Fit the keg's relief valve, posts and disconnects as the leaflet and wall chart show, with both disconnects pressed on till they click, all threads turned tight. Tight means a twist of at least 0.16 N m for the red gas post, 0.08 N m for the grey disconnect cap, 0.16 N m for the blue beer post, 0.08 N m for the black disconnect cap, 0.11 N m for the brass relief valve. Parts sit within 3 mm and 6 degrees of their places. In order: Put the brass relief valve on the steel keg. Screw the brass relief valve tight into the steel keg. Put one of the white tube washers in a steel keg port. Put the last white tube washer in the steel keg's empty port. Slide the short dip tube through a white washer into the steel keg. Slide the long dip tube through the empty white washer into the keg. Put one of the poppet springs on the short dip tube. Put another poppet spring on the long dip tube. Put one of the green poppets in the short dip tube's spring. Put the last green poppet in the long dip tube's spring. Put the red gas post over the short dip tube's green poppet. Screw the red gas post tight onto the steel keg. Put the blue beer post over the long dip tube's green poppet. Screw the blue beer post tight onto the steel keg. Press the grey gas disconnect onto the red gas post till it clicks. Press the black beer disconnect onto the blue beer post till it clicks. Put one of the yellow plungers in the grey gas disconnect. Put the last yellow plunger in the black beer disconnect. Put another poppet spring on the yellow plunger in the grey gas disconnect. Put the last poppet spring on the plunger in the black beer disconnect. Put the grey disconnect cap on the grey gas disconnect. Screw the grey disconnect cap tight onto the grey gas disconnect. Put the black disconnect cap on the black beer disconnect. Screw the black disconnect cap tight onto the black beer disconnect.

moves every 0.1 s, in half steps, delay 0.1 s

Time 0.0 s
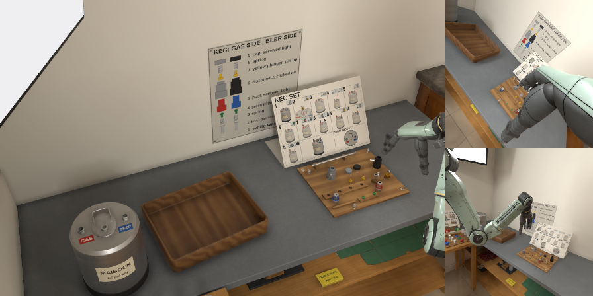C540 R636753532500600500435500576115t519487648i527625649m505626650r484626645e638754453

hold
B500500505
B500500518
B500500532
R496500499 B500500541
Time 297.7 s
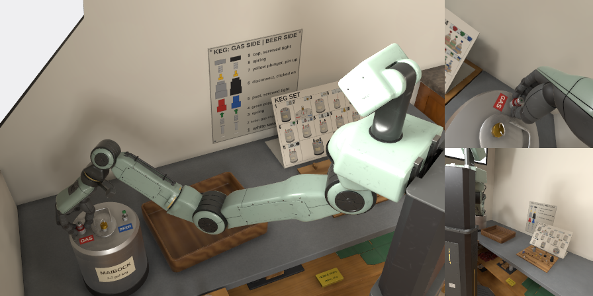C540 R384774490500600500401500483018t519537648i531573650m508573650r487548573e486757480

R500502500501578499500r500501497
R500502500500580500500
R500502500501582499500r500501497
R499502499501580499500
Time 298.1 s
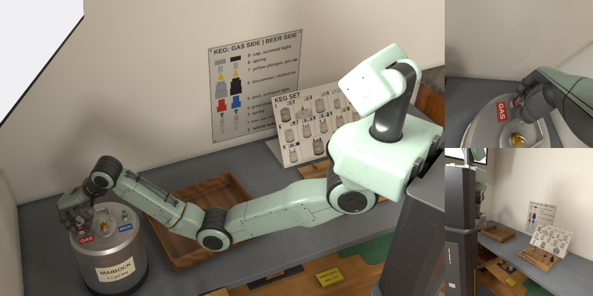C540 R384774490500600499407500536017t519537648i531573650m509573650r487549570e487761472

R499502499504580498500
R500500500503580497500i498494498r500502499
R500502500501578499500
R500500500501572499500
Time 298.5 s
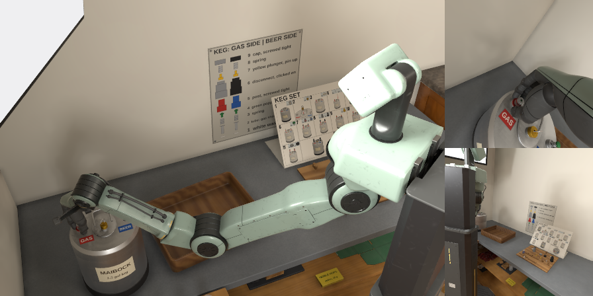C540 R384774490500600499445501584017t519537648i531573650m508573650r487551568e482756463

R500500500503558497500
R500500500503546497500
R499500501501542499500
R499500501500540500500
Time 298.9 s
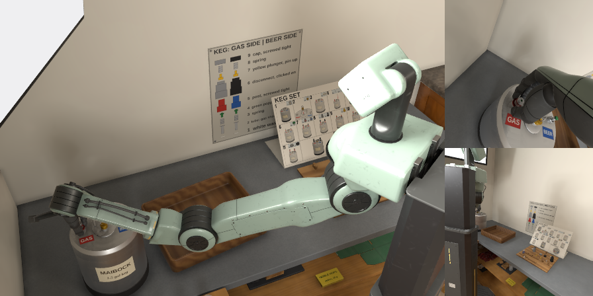C540 R384774490500600500490500599018t519536648i531573650m508573650r487552568e474740458

R500500500500532500500t502507498i499497499m500497499
R500500500500518500500t501500500i500501500m500499500
R500500500500508500500m500501500
Rt501500500i500501500
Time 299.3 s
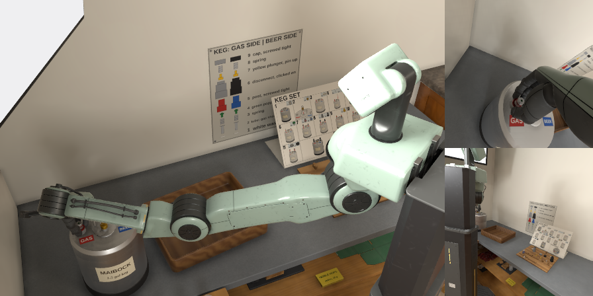C540 R384774490500600500506500600020t518535649i531574650m508574650r487552568e472732458

R500502500500492500500t501500500i500501500m500501500
R499502501500476500500t500499500i500501500m500501500
R499502501500464500500t500495500i500505500m500506500r500500501
R500500500500460500500t500494500i500506500m500507500r500498505
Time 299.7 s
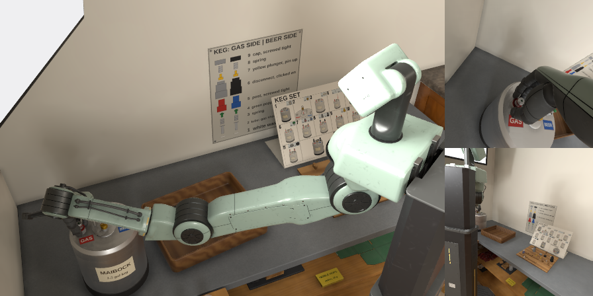C540 R384774490500600500494500600023t519534649i531576650m508576650r487552568e473736458

R503500500500462500500t501496500r500499506
R501500501500452500500t501500500m500501500r500499506
R500502500500436500500t501502500r500499506
R501500501500428500500r500498505
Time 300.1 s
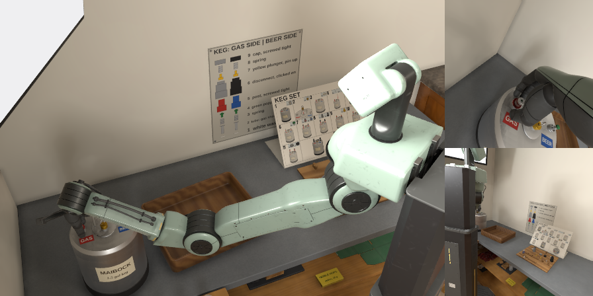C540 R384774490500600500453500588032t519530649i531581650m508581650r487550576e480752461

R501500501500424500500i500499500r500498504
R499500501499420501500r500499502
R500500500497418500500
R501500501497418500500
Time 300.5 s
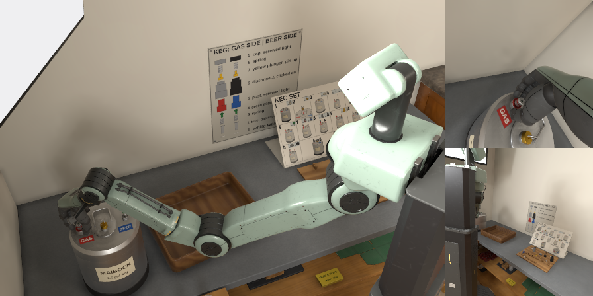C540 R384774490501600501411500545031t520531649i531580650m508581650r487548579e486760469

R500500503499420501500
R499500501497420500500
R500500500497422500500
R499498501497424500500
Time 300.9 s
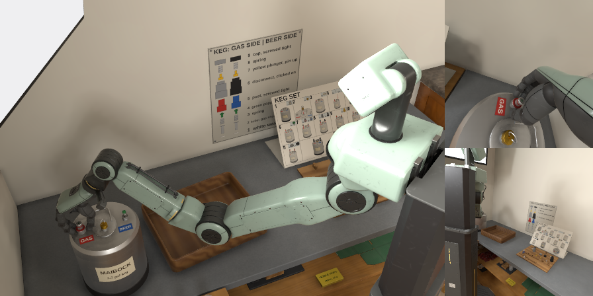C540 R384774490500600501400501492030t520531649i531580650m508581650r487548579e486759476

R500500503496426499500
R501498501496436499500
R500498500497450500500
R500498500497458500500
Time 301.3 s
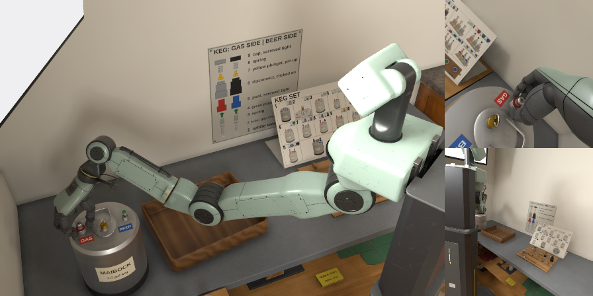C540 R384774490500600501418500443030t520531649i531580650m508581650r487548579e483748485

R503500500499462499500
R500500500500464500500t500501500i500498500m500498500
R500498500500474500500t500505500i500495500m500495500
R500498500500486500500i500494500m500494500
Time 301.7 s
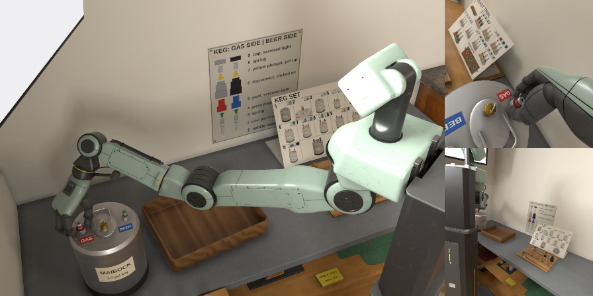C540 R384774490500600500438500422029t520532649i531579650m508580650r487548579e478735488

R500498500500494500500t500505500i500494500m500494500
Rt500499500i500494500m500494500
R500500500t500502499i500498499m500498499
Rt500508498i499496498m499497498r500500498
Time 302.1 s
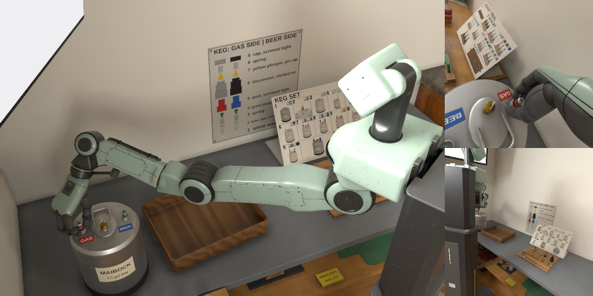C540 R384774490500600500442500419021t520534649i531574651m509574651r487548579e477731489

Rt501515496i499495498m499495497r500500496
R501500501500514500500t501515496i499494498
R500500500500530500500i499493498m500494497r500500496
R500498500499538501500r500500497
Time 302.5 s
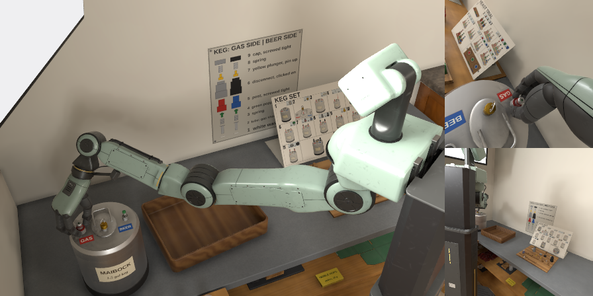C540 R384774490500600500435500424018t519537648i531574650m508574650r487548576e478734489

R500498500499540501500r500500497
R500500500500542500500m500493498r500501497
R500500500501554499500
R500500500501568499500r500501497
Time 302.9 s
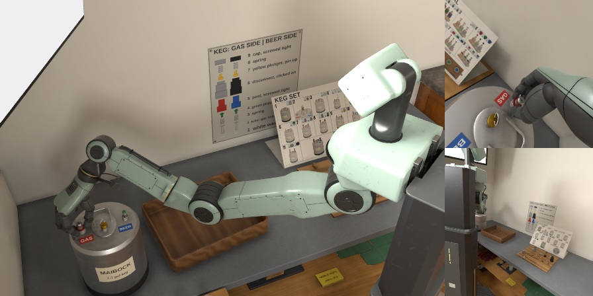C540 R384774490500600500414500449018t519537648i531573650m508574650r487549571e482748485

R500500500500574500500
R500500500500576500500r500501497
R500500500501578499500
R500500500503580500500
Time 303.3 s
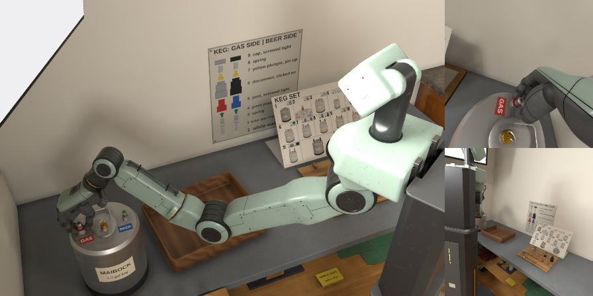C540 R384774490500600499401500512018t519536648i531573650m508574650r487550568e487760475

R500500500503580500500r500501499
R500500500501580499500
R500500500501582499500
R500500500501580499500
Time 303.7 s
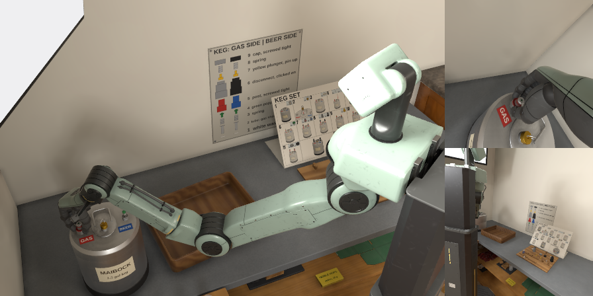C540 R384774490500600499421500562018t519536648i531573650m508574650r487551567e486760467

R499500499501578499500
R500498500503572497500
R500498500503560497500
R499498501501548499500
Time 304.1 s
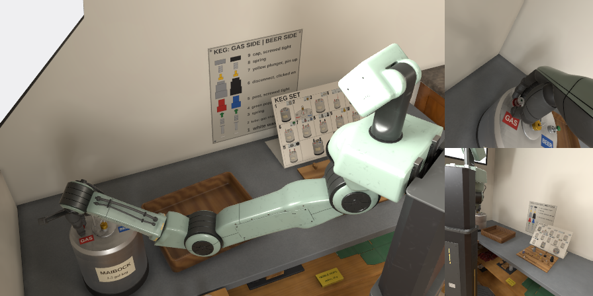C540 R384774490500600500468500595018t519536648i531573650m508574650r487551567e479750460

R499498501500540500500
R500498500500540500500t503514496
R500500500500534500500t502508498i499497499m500497498
R500500500500520500500t500501500i500499500m500499500
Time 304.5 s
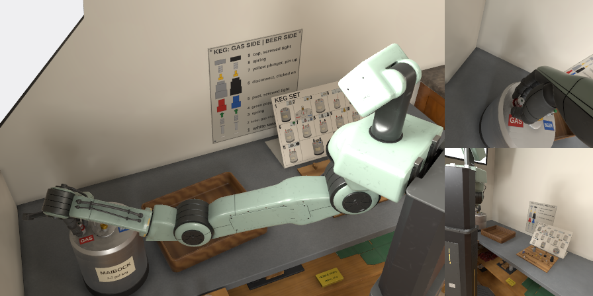C540 R384774490500600500500500600018t519536648i531573650m508574650r487551567e473737458

R500498500500508500500t500499500i500501500m500501500
hold
R499500501500492500500t500499500i500501500m500501500
R499500501500476500500i500501500m500501500
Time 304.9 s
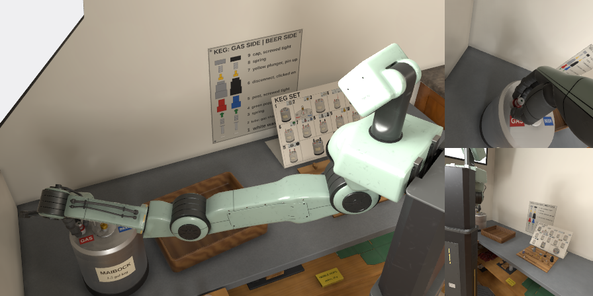C540 R384774490499600500504500600022t518534649i531574650m508575650r487551567e472732458

R501502501499466499500t501496500i500505500m500505500
R503502500501462499500t501496500i500506500m500506500r500498505
R500500500500462500500m500504500r500498506
R500500500500454500500t501500500r500499506
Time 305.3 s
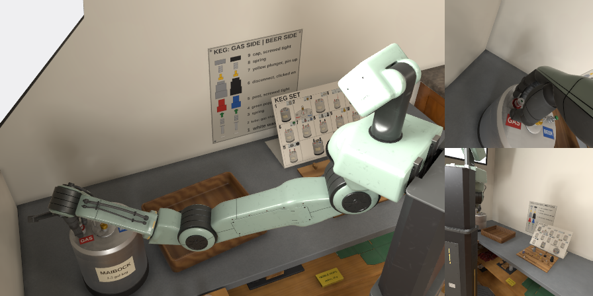C540 R384774490500600500476500597031t519530649i531580650m508581650r487549571e476745459

R501500501500438500500t500502500i499501500r500499507
R501502501500428500500r500499506
R501500501499424501500r500499505
R500500500497420500500
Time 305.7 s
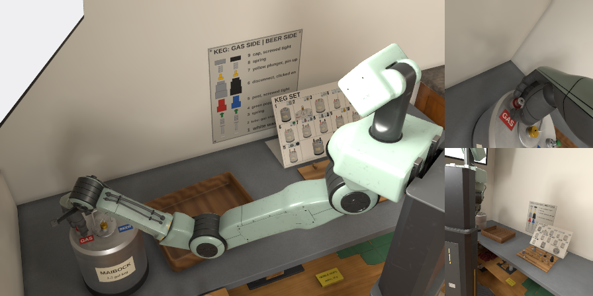C540 R384774490501600501435500576030t519531649i531581650m508581650r487548578e482755462

R500500500497418500500r500500501
R500500500499418501500
R500500503499420501500
R500500503497422500500
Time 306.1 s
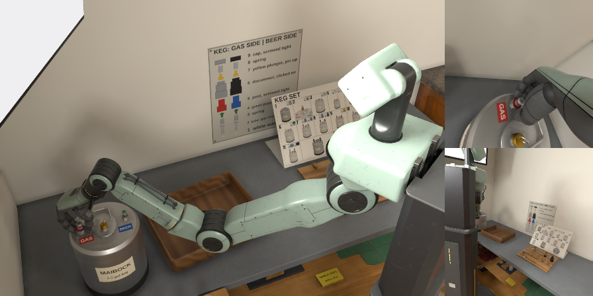C540 R384774490500600501401500516030t519532649i530581650m508581650r487548580e487761474

R499500501497422500500
R500500500497424500500
R501500501496426499500
R500498500497434500500
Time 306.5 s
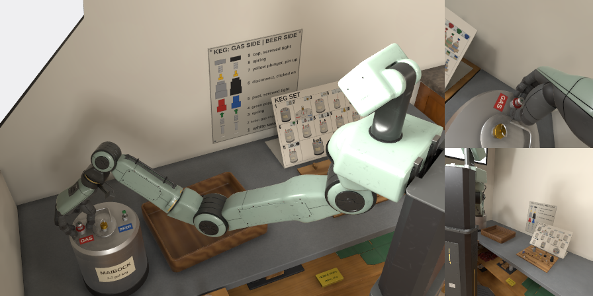C540 R384775490500600501406500465030t519532649i530581650m508581650r487548580e485755481

R500498500497448500500
R501500501499458499500
R501498501499462499500
R500498500499462499500t500501500i500499500m500498500
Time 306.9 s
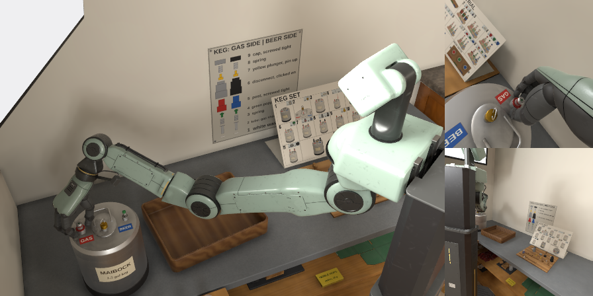C540 R384774490500600500430500429030t519532649i530581650m508581650r487548580e480740488

R500498500500472500500t500504500i500495500m500495500
R500498500500484500500t500505500m500494500
Rt500505500i500494500m500494500
Rt500499500i500494500m500494500
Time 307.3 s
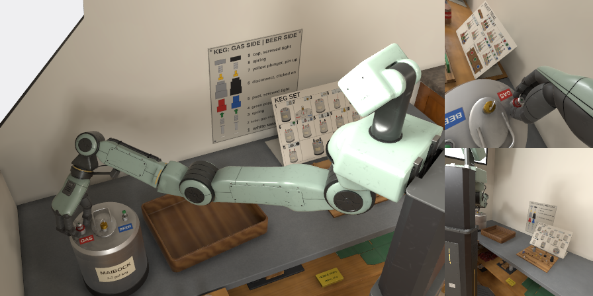C540 R384774490500600500441500419022t519535649i530576650m508576650r487548580e477731489

R500500500500512500500t500502499i500499499m500498499
R500500500500528500500t501508498i500497499m500496498r500500498
R501500501500538500500t501515496i499496498m499495497r500500496
R501500501499540501500t502515496i499494498m499494497
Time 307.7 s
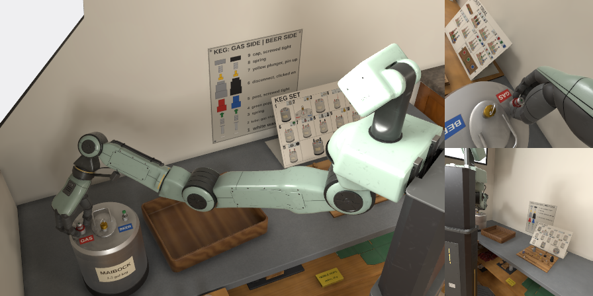C540 R384774490500600500431500428020t519535648i531575650m509574650r487548578e479737488

R501500499500540500500i499493498m499493497r500500496
R499500499500552500500r500500497
R499500499500568500500r500500497
R500500500500574500500r500501497
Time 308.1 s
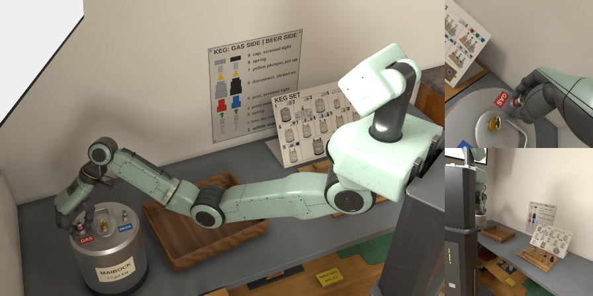C540 R384774490500600499409500459017t519537648i531574650m508573650r487548574e484750484

R499500499501576499500
R499500499503578500500r500501497
R499500499503580500500
R499500499501580499500t503514497r500501497
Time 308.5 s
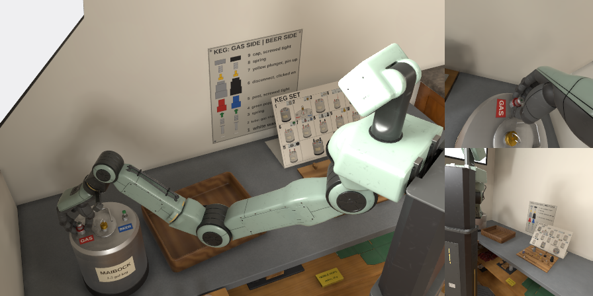C540 R384774490500600499403500526017t519537648i531574650m507573650r487549570e487761473

R499500499501582499500
R497500500503582500500
R497500500503580500500i498494498r500502499
R497500500503576497500
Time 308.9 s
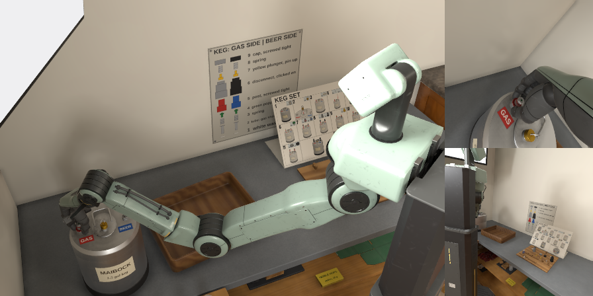C540 R384774490499600499437500578017t519537649i531573650m507573650r487551568e483757463

R499500501503574497500
R499500501501562499500
R499498501501548499500
R499498501501540499500
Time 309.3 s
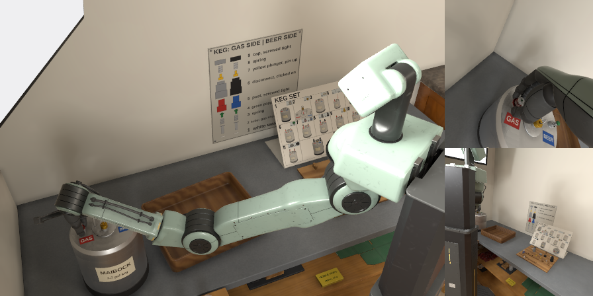C540 R384774490500600499480501598017t518537649i530573650m507573650r487552567e476744459

R499500501501540499500
R499500501501536499500t502509498i499496499m500497499
R499500501501522499500t501502500i500499500m500499500
R501500501501510499500t501500500i500501500m500501500
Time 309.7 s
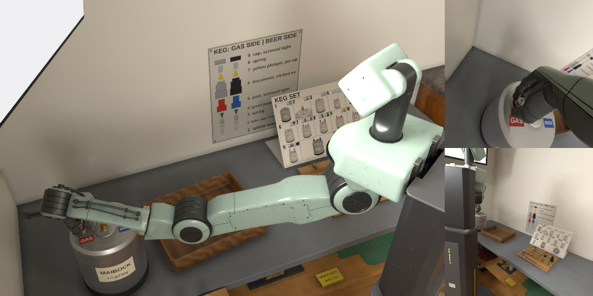C540 R384774490500600500504500600018t518536649i530574650m507573650r487552567e472734458

R501500501t501500500
R499502501499496499500t501500500i500501500
R499502501500480500500t501499500i500501500m500501500
R500500500500466500500t501497500i500504500m500504500
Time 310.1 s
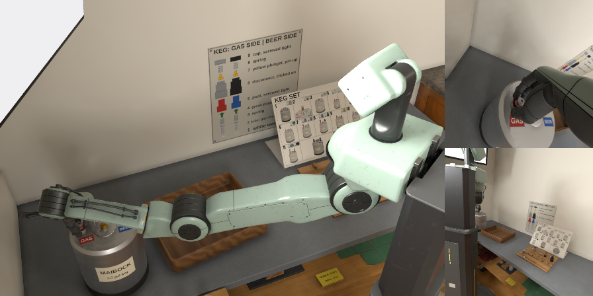C540 R384774490500600500503500600022t518534649i531575650m507574650r487552567e471731458

R503500500500462500500t501496499i500505500m500507499r500498504
R501500501500462500500t501497499m501506500r500497507
R500502500500456500500t501499500i500502500m501503500r500497509
R500502500500442500500t501501500i500501500r500499507
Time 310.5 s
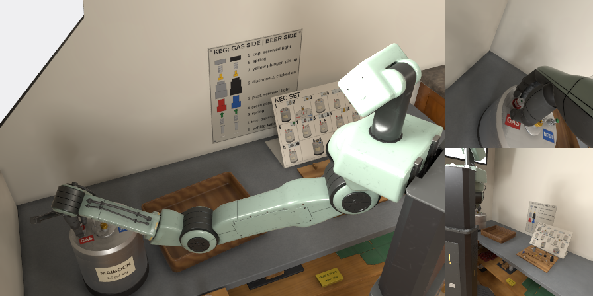C540 R384774490500600500473500596031t519530648i531580650m508581650r487549572e476745459

R501502501500430500500r500500505
R501500501500424500500t500501500r500500503
R500500500499420499500
R500500500497418500500
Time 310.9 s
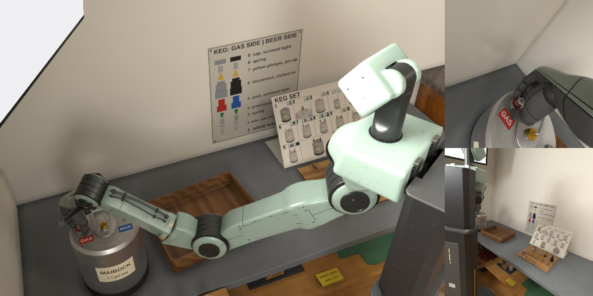C540 R384774490500600501427500568030t519531648i531580650m508581650r487549579e483758463

R500500503497418500500
R500500503499420501500
R500500500497422500500
R500500500497422500500
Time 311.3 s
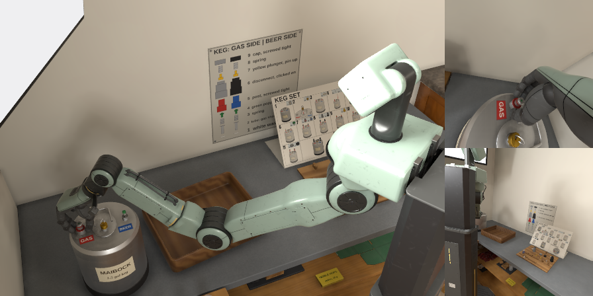C540 R384775490501600501400501504030t519532649i531580650m508581650r487549579e487760475

R499498501497422500500
R501500501497424500500
R501498501497430500500
R501500501496444499500
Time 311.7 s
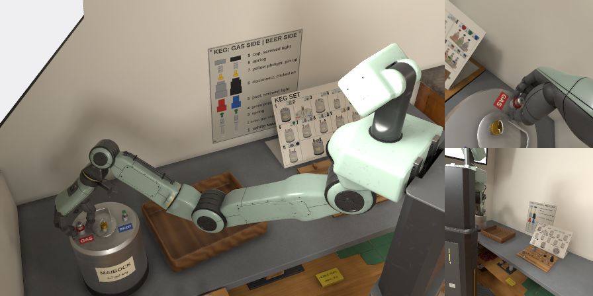C540 R384775490500600501414501449030t519532649i531580650m508581650r487549579e483750484

R500498500496458499500
R500498500499462499500
R500498500500462500500
R500500500500470500500t500503500i500497500m500497500
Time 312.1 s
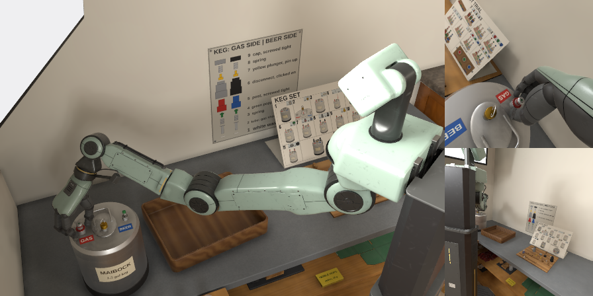C540 R384774490500600500432500427030t519532649i531580650m508581650r487549579e480740488

R500500500500482500500t500505500i500496500m500495500
R500498500499492501500i500496500
Rt500504500i500495500m500495500
Rt500499500i500495500m500495500
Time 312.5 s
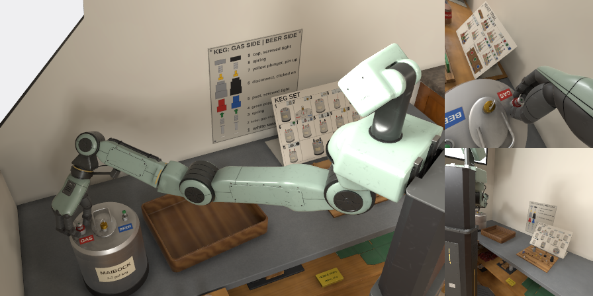C540 R384774490500600500441500419022t520535649i531576650m508576650r487549579e477731489

Ri500501500m500495500
Rt500505499i500499499m500499499
R501500501501510499500t501512498i499497499m500499499r500500497
R501500501501526499500t501512497i499495499m500498498
